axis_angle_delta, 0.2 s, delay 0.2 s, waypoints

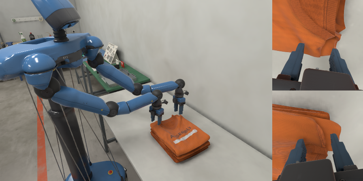R 512 214 130, -3 2 -100, -91 41 3, 48. L 650 375 136, 4 -16 -99, -69 71 -14, 49. Base. Camera 742 -741 902, -32 83 -46, 94 34 -5

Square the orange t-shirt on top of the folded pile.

right position: 0.1 -0.1 -1.9
left position: 0.2 0.1 -1.8; rotation: 0.85 0.52 0.00 3.2
base: 0.0 0.0 -0.1
